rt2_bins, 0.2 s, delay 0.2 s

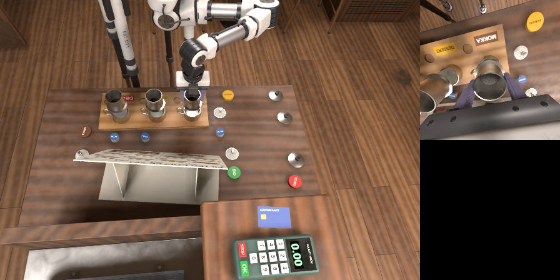R 545 -53 138, 1 0 -100, 42 91 0, 60. Base. Camera 1060 -339 973, -36 28 -89, 49 87 7

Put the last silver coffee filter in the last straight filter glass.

0 128 128 128 128 128 128 89 128 128 128
